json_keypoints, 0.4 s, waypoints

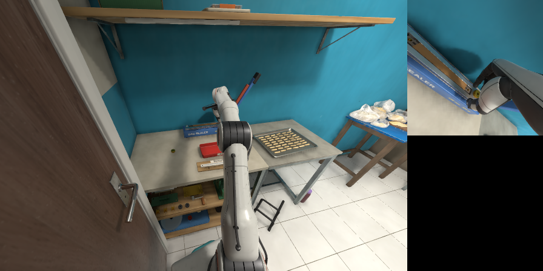R 805 -350 901, -5 -27 -96, 98 -21 1, 23, tips 21 36 177, 21 98 178, 9 62 105, -14 57 94, -31 56 84. Camera 22 121 1423, 74 -32 -59, -40 -92 0
{"arm": {"points": [811.1, -317.6, 1016.7, 784.2, -345.5, 901.1, 826.0, -354.4, 901.4], "thumb": [21.1, 35.9, 176.8], "index": [21.3, 98.3, 178.2], "middle": [8.9, 61.6, 105.5], "ring": [-14.1, 56.9, 93.8], "little": [-30.5, 55.7, 84.4]}}

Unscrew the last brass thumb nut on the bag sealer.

{"arm": {"points": [828.5, -350.4, 1016.1, 801.2, -378.3, 900.6, 842.9, -387.1, 900.8], "thumb": [21.1, 35.2, 176.8], "index": [20.9, 96.5, 178.2], "middle": [8.8, 61.8, 105.1], "little": [-30.2, 55.7, 84.5]}}
